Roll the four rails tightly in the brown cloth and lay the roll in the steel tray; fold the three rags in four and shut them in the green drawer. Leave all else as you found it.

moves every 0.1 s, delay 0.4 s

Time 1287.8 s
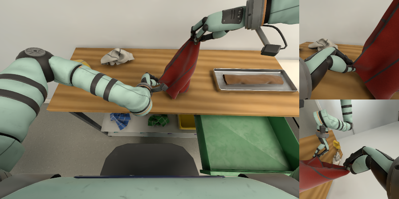C561 R534555326475586544404473500000t511539602i519540603m503545605e624533264 L507606326561569538547507412000t513469606i518458606m504462605e423559304 E500555

R501499499 L495491501501502503500
R502499500500501500500 L490484502501504506500
R502499500500502501500 L488482502501504507500
R503499500500502501500 L488482502502504507500
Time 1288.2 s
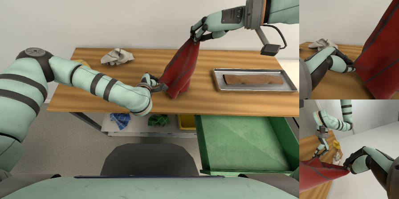C562 R534555326475586544404473500000t511539602i519540603m503545605e624533265 L507606326561570538547507412000t513469606i518458606m504462605e422559304 E500555

R503499500500502501500 L489482502502505507500e486487497
R503499500 L489483502501504507500e484493496
R503499500500502500500 L489482502501504506500e482507493
R503499500500502500500 L489482503502504506500e480519490
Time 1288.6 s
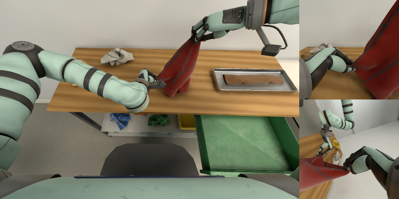C562 R535555327475586545404472501000t511539602i519540603m503545605e624533264 L503601327557573536543511410000t513469606i518458606m504462605e419554305 E500555

R502498500500502501500 L488483503502505507500e482525488
R502498500 L488483502502504507500e485525489
R503499500501502501500 L489483502502504507500e489525489
R504499500 L490482502502504507500e492523490
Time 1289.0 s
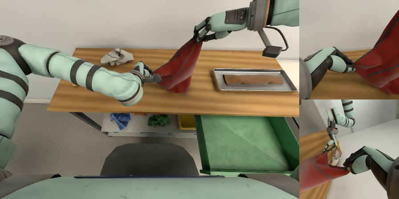C561 R537556327476586545404471504000t511539602i519540603m503545605e625532262 L498593329551579534534518408000t513469606i518458606m504462605e410554302 E500555

R504498500500501500500 L492482502502504506500e496516493
R503498500 L494482501502503505500e499509497
R503497500 L495482501503503505500e501505499
R504497500 L495482500503503505500e502503500
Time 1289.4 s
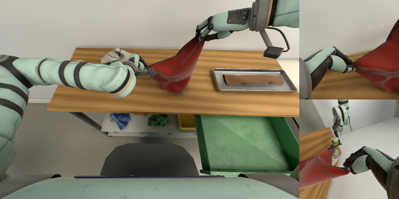C561 R538556328476585546405469507000t511539602i519540603m503545605e626532260 L494587330545583533527523406000t513469606i518458606m504462605e406562298 E500555

R504497500 L496481500503503505500e503502501
R504497500 L496481500503503505500e503501501
R504497500 L496481500503503505500e503501501
R504497500 L496481500503503505500e504500502
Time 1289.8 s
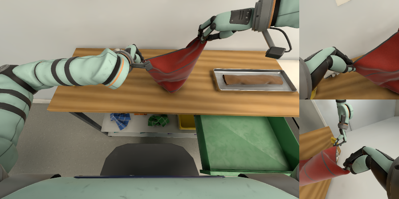C561 R540556328476585546405469507000t511539602i519540603m503545605e626532259 L490579331539586533518528406000t513469606i518458606m504462605e405566296 E500555

R503497500 L497481500503502505500e505497503
R502497500 L498481500503502505500e506495504
R501497500 L499481500503502505500e506494504
R501497500 L499481500503503505500e506494504
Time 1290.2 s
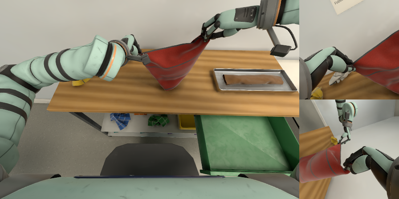C561 R542555329476585546405469507000t511539602i519540603m503545605e626532258 L489572332534587535512533406000t513469606i518458606m504463605e406566297 E500555

R502497500 L499480500503503505500e505493504
R502497500 L499481500503502505500e506493505
R502497500 L499481500503502504500e506493504
R501497500 L499482500502502504500e505494504
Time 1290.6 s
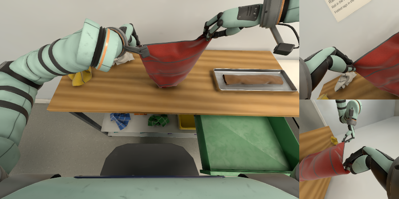C561 R544555329476585546405469507000t511539602i519540603m503545605e626532258 L488564332529588537506537407000t513469606i518458606m504463605e408564299 E500555

L499488500502502503500
hold
hold
L499499498
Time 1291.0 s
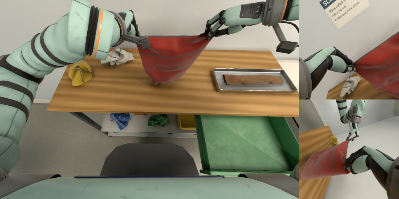C561 R545554330476585546405469507000t511539602i519540603m503545605e627532257 L488555333523589540499542409000t513469606i518458606m504463605e411559301 E500555

hold
R500498499
hold
hold
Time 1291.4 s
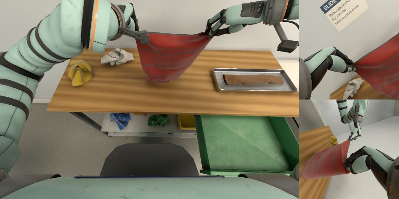C561 R545553330476585546405469507000t511539602i519540603m503545605e627531257 L488553333522589541497543410000t513469606i518458606m504463605e411559301 E500555

hold
hold
hold
hold
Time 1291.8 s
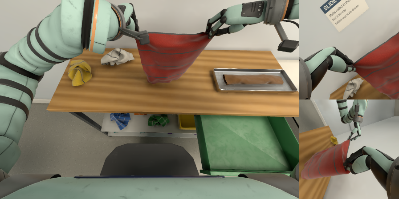C561 R545553330476585546405469507000t511539602i519540603m503545605e627531257 L488553333522589541497543410000t513469606i518458606m504463605e411559301 E500555

hold
hold
hold
hold
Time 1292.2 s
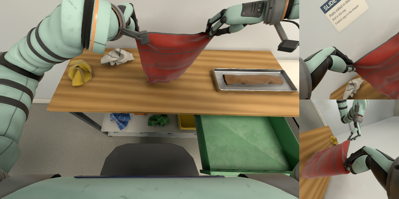C561 R545553330476585546405469507000t511539602i519540603m503545605e627531257 L488553333522589541497543410000t513469606i518458606m504463605e411559301 E500555

hold
hold
hold
hold
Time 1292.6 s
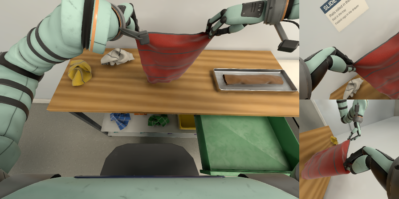C561 R545553330476585546405469507000t511539602i519540603m503545605e627531257 L488553333522589541497543410000t513469606i518458606m504463605e411559301 E500555

hold
hold
hold
hold
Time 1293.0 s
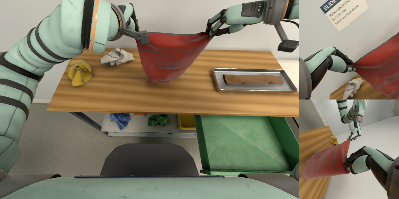C561 R545553330476585546405469507000t511539602i519540603m503545605e627531257 L488553333522589541497543410000t513469606i518458606m504463605e411559301 E500555

hold
hold
hold
hold
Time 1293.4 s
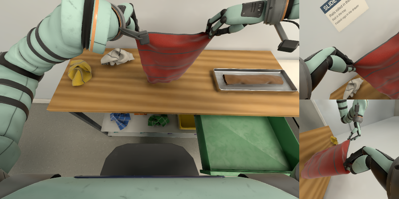C561 R545553330476585546405469507000t511539602i519540603m503545605e627531257 L488553333522589541497543410000t513469606i518458606m504463605e411559301 E500555

hold
hold
hold
R499496499497504503500 L499496499
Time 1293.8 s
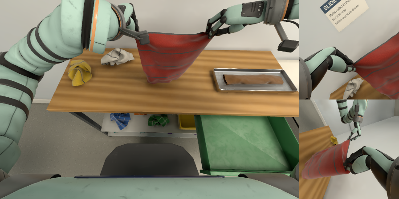C561 R545553330476585546405469507000t511539602i519540603m503545605e627531257 L488553333522589541497543410000t513469606i518458606m504463605e411559301 E500555

R500493500493509505500 L499493500
R500492501492511506500 L499492500e503501501
R500491501492511507500 L499492500e504502501
R500492500492511506500t504513494 L499492501e503501501
R500492500492511506500 L498492501e503500501
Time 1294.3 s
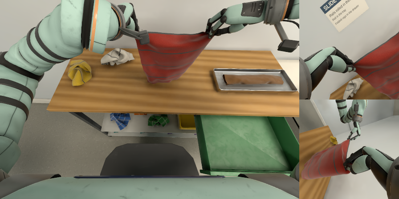C561 R545553330475586544406467513000t511539602i519540603m503545605e627531257 L488553333522589541497543410000t513469606i518458606m504463605e411558301 E500555

R500492501492510507500 L498492500e502499501
R500492501492510506500 L499492500e503499501
R500491501492511506500t504513494 L499492500e503499501
R500492501492511506500 L499493500e503500501
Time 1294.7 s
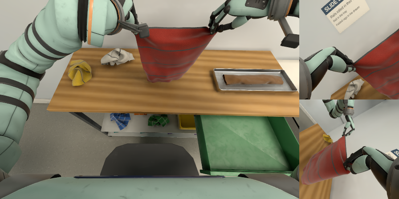C561 R546550331474589538413462530000t511539601i519540603m503545605e627529256 L488550334522589541497543410000t513469606i518458606m504463605e413558302 E500555

R500492500492511506500i498492496 L499493500e503500501
R499492500493510506500 L498492500e503499501
R497494500494507504500e496482498 L498493499
R499496500495505503500e493468493 L499495499
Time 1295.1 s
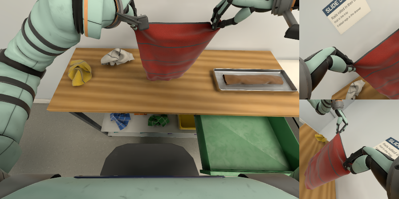C561 R546547332471591531423459549000t511539601i519540603m503545605e626527255 L488547335522589541497543410000t513469606i518458606m504463605e413557302 E500555

R499495500497505503500e492467491 L499496499
R499495499497505503500e490469493 L499496499
R500495499496505503500e488467492 L499495500
R502494499495507504500e485464491 L499494500
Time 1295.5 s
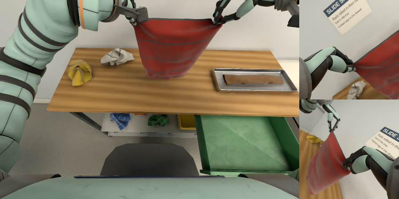C562 R545545332467591525434459564000t511540601i519540603m503545605e625523255 L487545335522589541497542410000t513469606i518458606m504463605e414556303 E500555

R503494500494509504500e485467492 L499494500
R502495500496507502500e489480496 Le503503500
Re495492500
R500498499 L499499499
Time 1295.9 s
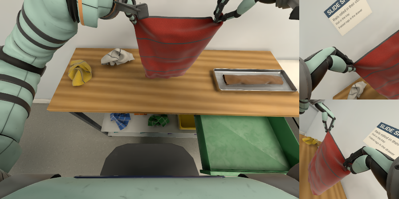C561 R545544332463591522443460571000t511540601i519540603m503545605e620505249 L488543336522589541497543410000t513469606i518458606m504463605e415555303 E500555

hold
hold
hold
hold
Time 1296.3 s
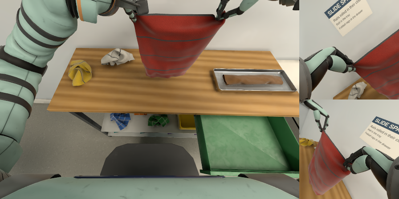C561 R546542333462590520450462578000t511540601i519540603m503545605e618500248 L488542336522589541497543410000t513469606i518458606m504463605e416555303 E500555

hold
hold
hold
hold
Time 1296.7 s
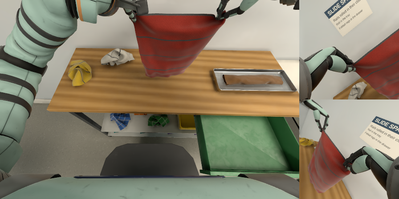C561 R547542333462590520450462578000t511540601i519540603m503545605e617500248 L488543336522589541497543410000t513469606i518458606m504463605e415555303 E500555

hold
hold
hold
hold
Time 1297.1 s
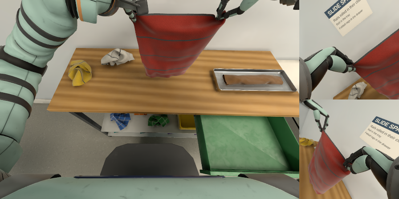C561 R547542333462590520450462577000t511540601i519540603m503545605e617500248 L488543336522589541497543410000t513469606i518458606m504463605e415555303 E500555

hold
hold
hold
hold
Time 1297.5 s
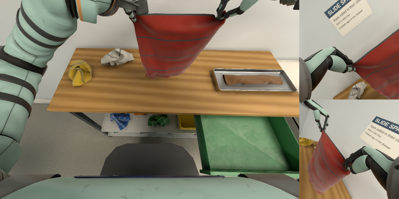C561 R547542333462590520450462577000t511540601i519540603m503545605e617500248 L488543336522589541497543410000t513469606i518458606m504463605e415555303 E500555

hold
hold
hold
hold
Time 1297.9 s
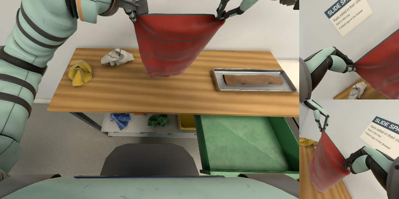C561 R547542333462590520450462577000t511540601i519540603m503545605e617500248 L488543336522589541497543410000t513469606i518458606m504463605e415555303 E500555

hold
hold
hold
hold
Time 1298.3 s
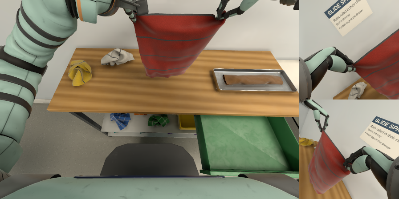C561 R547542333462590520450462577000t511540601i519540603m503545605e617500248 L488543336522589541497543410000t513469606i518458606m504463605e415555303 E500555

hold
R500500508500501500500 L499500508499499500500
R500502518499502501500 L500502518
R500502522499502501500 L501503522499499499500
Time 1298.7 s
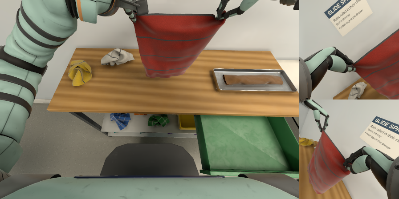C561 R547542333462590520450462577000t511540601i519540603m503545605e617500248 L488543336522589541497543410000t513469606i518458606m504463605e415555303 E500555

R500502522500502501500 L501502522500498499500
R501502521500503501500 L500501521500498499500
R501501520500503501500 L500501520
R500501520500503501500 L500502520500499499500
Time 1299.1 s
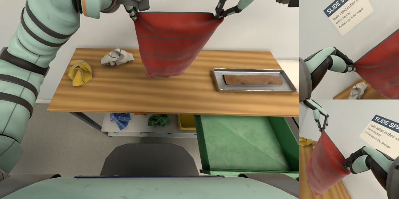C561 R547543339462590520451462579000t511540601i519540603m503545605e615500254 L488544341521589540498541409000t513469606i518458606m504463605e418558304 E500555

R500501520500503501500 L500502521500498499500
R501502521501503501500 L500502522e513510501
R501502522501503501500 L501502521500499499500e514510501
R501502521500503501500 L501502521500498499500e513507501
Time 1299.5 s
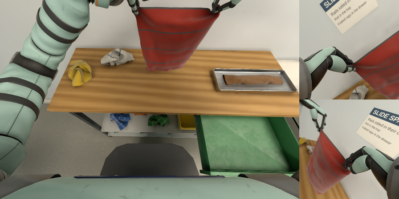C561 R547545347461590520454462581000t511540601i519540603m503545605e613500259 L488545350522589539500540408000t513469606i518458606m504463605e420560304 E500555

R500501520 L500501521e512505500
R500501520500502501500 L500502520500499500500e513504500
R501502521500503501500 L500502520500498499500e514504501
R501502521500503501500 L500502521500498499500e514503501
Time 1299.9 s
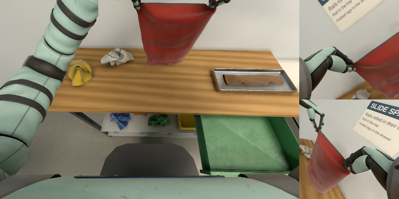C562 R548546358461589521458462583000t511540601i519540603m503545605e609502267 L489546361522590538503539408000t513469606i518458606m504463605e426564304 E500555

R500503518500503501500 L500503519e513502501
R499507506 L500507506499499499500e506506499
R499512492 L499512492
R499513486 L498513486499500500500
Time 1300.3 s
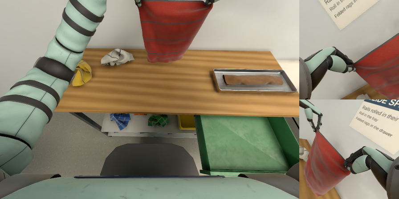C561 R549548368460589522462462584000t511540601i519540603m503545605e606505275 L490548371521590538506538408000t513469606i518458606m504463605e432565304 E500555

R498514484 L498514484498500500500
R498515482 L498516482497500500500
R498516480e503497494 L499516480497500500500
R498516478e503496493 L499515479
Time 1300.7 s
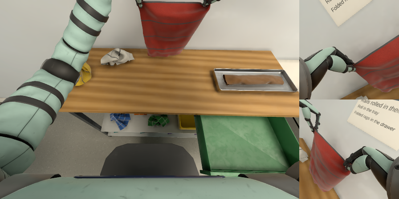C562 R549552370460589522464462585000t511540601i519540603m503545605e606506275 L490552373522590537507536407000t513469606i518458606m504463605e432567303 E500555

R498515477 L498515478498500500500
R498515477 L498515478497501499500
R499516479 L499516479497501500500
R499516480 L499516480498501500500
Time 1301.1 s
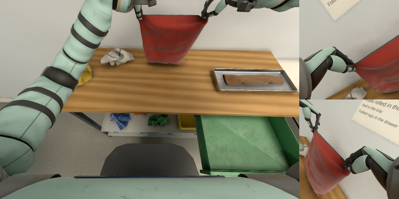C562 R549559363460589523464462585000t511540601i519540603m503545605e608506273 L490559366522592534507533406000t513469606i518458606m504463605e429572301 E500555

R499516480 L498516480498501500500
R498516479e508509496 L498517479498501500500
R498516479 L499516479498501500500
R499516479 L499516480498501500500
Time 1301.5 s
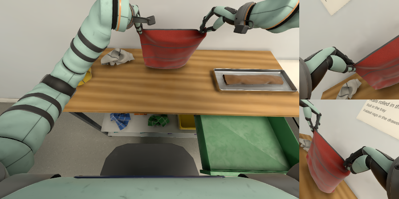C561 R548567354460589523464462585000t511540601i519540603m503545605e611506269 L489567357522592531506530405000t513469606i518458606m504463605e425578299 E500555

R499516479 L498516480498501500500
R498517479e509514496 L498517480498502499500
R498517479e510515495 L499517480
R499517479e508514496 L499517479499501499500
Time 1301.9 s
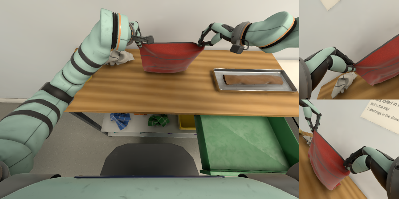C561 R548576344460589523464462585000t511540601i519540603m503545605e616510266 L489576347523593528505528404000t513469606i518458606m504463605e421585294 E500555

R499517479e508515496 L498517479500502499500
R498517479e508516496 L498518480500502499500
R498517480 L499517480500501499500
R498517480 L499517479500501499500
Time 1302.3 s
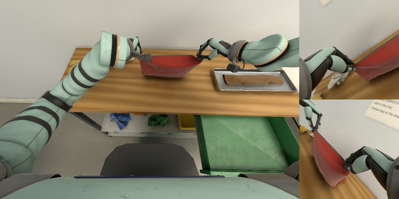C561 R548584336460589523464462585000t511540601i519540603m503545605e620516263 L489584338524593526503526404000t513469606i518458606m504463605e417591288 E500555

R499517480 L498517480500502499500
R499517481 L498517482499502499500
R499517483 L498517483499501499500
R499517484 L499517483500501499500
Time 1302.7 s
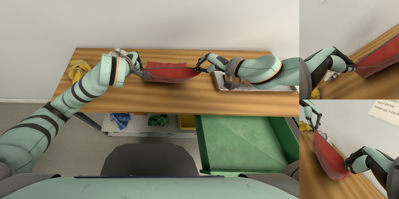C561 R547592327460589523464462585000t511540601i519540603m503545605e623522261 L488592330526593526501527404000t513469606i518458606m504463605e414598281 E500555

R498516484 L499517484500502499500
R498516484 L499516484e497514476
R499516484 L499516484499501499500e497513476
R499516483 L499517483500501498500e495511477
